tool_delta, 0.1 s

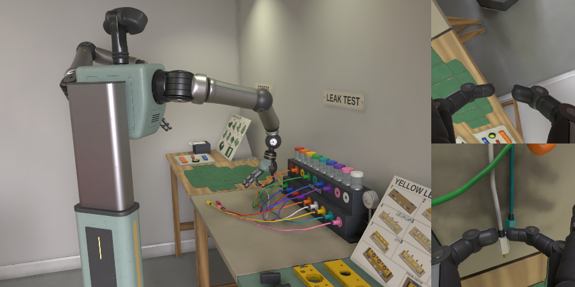R 208 594 1828, -23 97 -4, -96 -23 -13, 8, tips 0 -15 129, 23 90 139, 0 11 130, -23 91 138. L -343 309 1936, 0 100 0, -97 0 26, 20, tips 0 20 129, 23 -103 129, 0 -18 131, -23 -102 129. Base. Camera 628, -1 20 98, 100 4 0

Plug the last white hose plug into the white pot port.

R501510481500500500492t500513492i500497502m500480487r500493504 L500500500500500500501t500500500i500500500m500499500r500500500 B500500500
